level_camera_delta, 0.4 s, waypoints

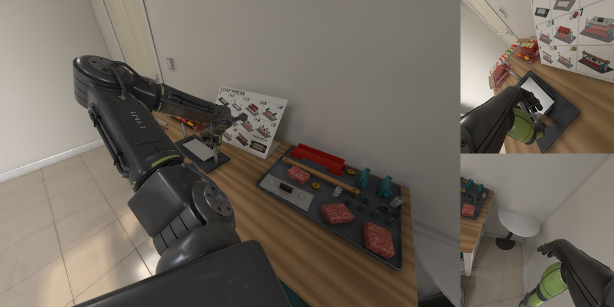R 340 135 -273, 0 100 0, 94 0 33, 96, tips 15 -12 123, 21 106 124, 4 106 125, -13 107 122, -28 104 102. L -69 404 568, -1 100 1, 49 2 -87, 25, tips 15 -27 124, 23 -67 125, 6 -67 125, -10 -40 66, -22 -39 60. Base. Head 71 37. Camera 500, 0 61 80, 100 0 0

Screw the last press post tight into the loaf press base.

R499500499 L498500500500502500493t500497500i501504500m500505500r500500500l500500500 B500500500
